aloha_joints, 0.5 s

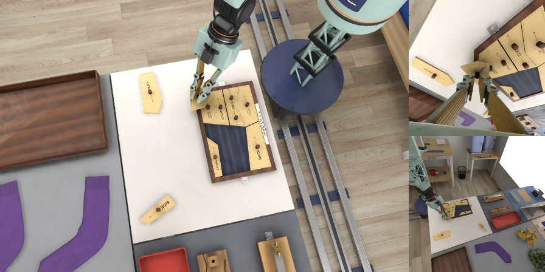R joints 13 61 128 -21 -37 -5, 736 -83 82, 47 11 -88, -22 97 1, 13. Torso joints 347. Base. Camera 1005 242 1033, -19 -20 -96, -77 64 2
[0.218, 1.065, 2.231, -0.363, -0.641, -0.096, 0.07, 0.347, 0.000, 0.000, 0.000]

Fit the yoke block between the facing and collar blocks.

[0.046, 1.065, 2.249, 0.092, -0.669, 0.032, 0.00, 0.347, 0.000, 0.000, 0.000]
